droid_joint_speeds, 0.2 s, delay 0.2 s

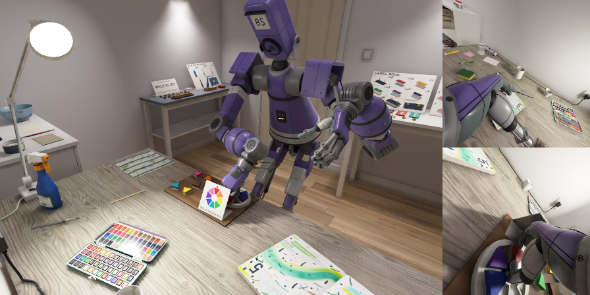R joints 75 -1 -73 81 2 -98 61, 515 61 771, 0 -30 -95, 100 0 1, 19, tips 17 23 107, 17 69 108, 6 45 63, -10 43 56. L joints 36 51 25 131 57 -87 87, 483 324 1057, 47 -62 -62, -69 -70 18, 96, tips 15 12 123, 21 -106 124, 4 -106 125, -13 -107 122. Torso joints 398. Base. Camera 1134 571 1342, -69 -61 -40, -66 75 -1

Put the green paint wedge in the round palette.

[0.01, 0.03, 0.03, 0.24, 0.01, -0.21, -0.02, 0.73, -0.002, 0.009, 0.000, 0.000, 0.000, 0.000, 0.000, -0.001, 0.023, 0.000, 0.005, 0.005, 0.00, 0.00, 0.00, 0.00, 0.00, 0.00, 0.00, 0.00, 0.000, 0.000, 0.000, 0.000, 0.000, 0.000, 0.000, 0.000, 0.000, 0.000, 0.000, 0.000, 0.000, 0.000, 0.000, 0.00]
